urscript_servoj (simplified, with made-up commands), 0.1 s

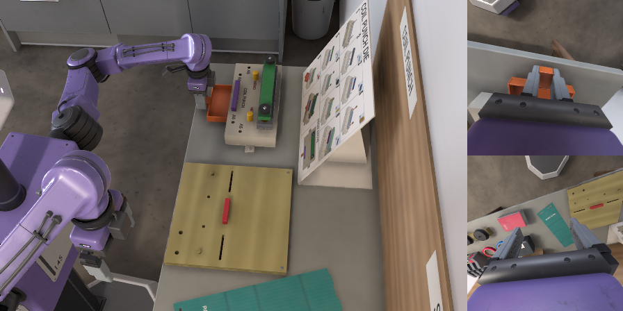R joints 158 29 71 89 96 138 -172, 346 -100 354, 0 1 -100, 1 100 1, 94. L joints 116 120 77 117 -47 -133 54, 289 553 3, -1 -1 -100, -11 99 0, 25. Torso joints 726. Base. Camera 677 -423 1148, -18 56 -81, 97 23 -6
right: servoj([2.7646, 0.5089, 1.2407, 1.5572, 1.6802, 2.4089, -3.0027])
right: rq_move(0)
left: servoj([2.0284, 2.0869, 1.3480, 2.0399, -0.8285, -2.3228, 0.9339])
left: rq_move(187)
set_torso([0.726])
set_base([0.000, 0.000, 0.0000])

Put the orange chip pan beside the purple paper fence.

right: servoj([2.7641, 0.5079, 1.2401, 1.5559, 1.6801, 2.4095, -3.0036])
left: servoj([2.0530, 1.9742, 1.2943, 1.9506, -0.8695, -2.2546, 0.9149])
left: rq_move(253)
set_base([0.000, 0.000, 0.0002])
